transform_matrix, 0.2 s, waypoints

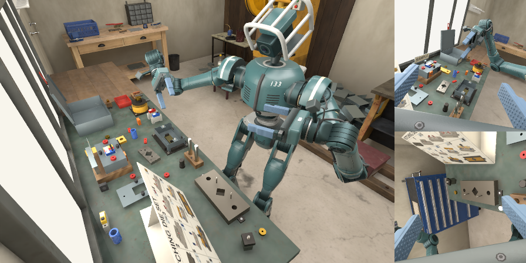R 477 -247 349, 36 71 -60, -5 -63 -78, 110. L 466 165 428, 11 -99 -7, -99 -11 2, 110. Base. Camera 982 382 788, -58 -54 -61, -66 75 -3
right matrix: 0.933 -0.050 0.357 0.477 -0.307 -0.629 0.714 -0.247 0.189 -0.776 -0.602 0.349; gripper: 0.110
left matrix: 0.027 -0.994 0.106 0.466 -0.068 -0.108 -0.992 0.165 0.997 0.020 -0.070 0.428; gripper: 0.110
base: 0.000 0.000 0.000

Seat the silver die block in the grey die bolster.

right matrix: 0.910 -0.296 0.289 0.498 -0.414 -0.654 0.633 -0.235 0.002 -0.696 -0.718 0.310
left matrix: 0.027 -0.994 0.106 0.466 -0.067 -0.108 -0.992 0.165 0.997 0.019 -0.070 0.428
